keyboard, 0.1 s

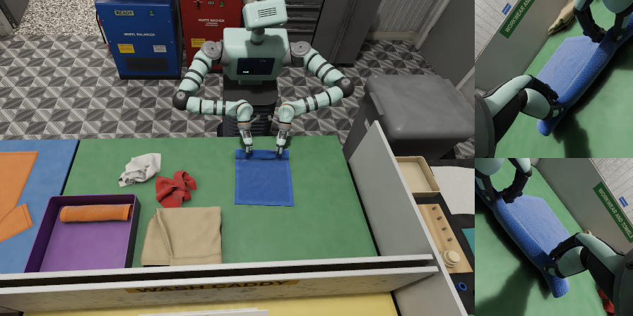R 103 1109 834, 0 99 -12, 17 -12 -98, 6, tips 13 30 105, 17 50 105, 3 48 105. L 253 1112 837, 0 99 -11, 15 11 98, 5, tips 13 -32 103, 18 -49 105, 3 -50 104. Base. Camera 1953, 4 81 58, 100 -5 0

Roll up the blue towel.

R> a1 r1 s4 i3 x2 L> d1 r1 s4 i3 x5 thumb 0 1 2
